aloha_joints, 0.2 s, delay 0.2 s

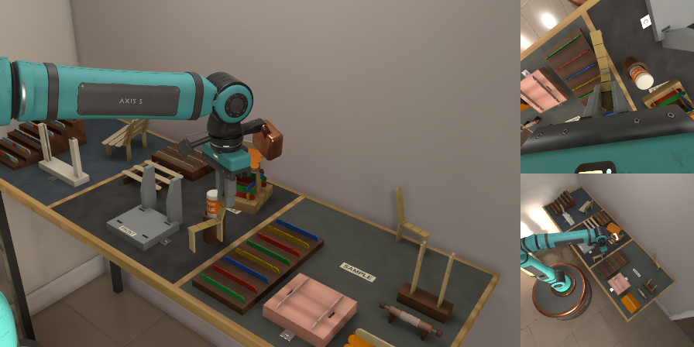R joints 15 -12 113 -1 79 -7, 510 -123 150, 0 -1 -100, 14 99 -1, 18. Camera -119 -835 735, 63 61 -48, 71 -70 4
[0.263, -0.217, 1.972, -0.010, 1.385, -0.117, 0.16]

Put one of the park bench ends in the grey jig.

[0.071, -0.306, 2.046, 0.001, 1.401, -0.175, 0.00]
